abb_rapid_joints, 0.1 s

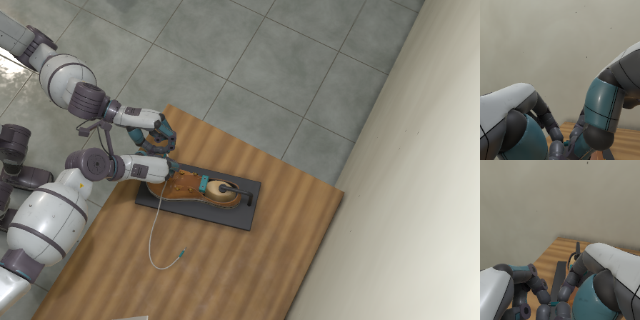R joints 112 47 -100 122 31 -57 116, 703 -12 132, 14 50 -85, 98 -18 5, 0, tips 24 47 133, 28 67 135, 9 55 85. L joints 38 15 -30 127 -18 -59 66, 704 13 132, 62 -41 -67, -78 -35 -51, 0, tips 24 -49 132, 27 -66 137, 9 -54 82. Torso joints 431. Base. Camera 935 -516 1613, -2 35 -94, 98 19 5
T_ROB_R: MoveAbsJ [111.5,46.8,-99.9,122.4,30.8,-56.7,116.2], vmax, fine, tool0;
T_ROB_R: g_MoveTo 0.0;
T_ROB_R: Set_thumb [23.9,47.2,133.1];
T_ROB_R: Set_index [27.6,67.2,134.7];
T_ROB_R: Set_middle [8.8,54.9,85.2];
T_ROB_L: MoveAbsJ [37.8,15.4,-29.5,126.8,-17.8,-59.1,66.2], vmax, fine, tool0;
T_ROB_L: g_MoveTo 0.0;
T_ROB_L: Set_thumb [23.9,-49.0,132.3];
T_ROB_L: Set_index [27.4,-66.2,136.6];
T_ROB_L: Set_middle [9.1,-54.5,82.3];
Set_torso [430.8];
Set_base [0.0,0.0,0.0];

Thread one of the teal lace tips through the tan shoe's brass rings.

T_ROB_R: Set_thumb [25.2,56.0,128.8];
T_ROB_R: Set_index [29.4,59.3,130.5];
T_ROB_R: Set_middle [8.8,54.9,82.5];
T_ROB_L: Set_thumb [23.7,-46.0,132.3];
T_ROB_L: Set_index [27.0,-69.7,135.9];
T_ROB_L: Set_middle [9.1,-54.5,85.3];
Set_base [0.0,-0.1,0.0];
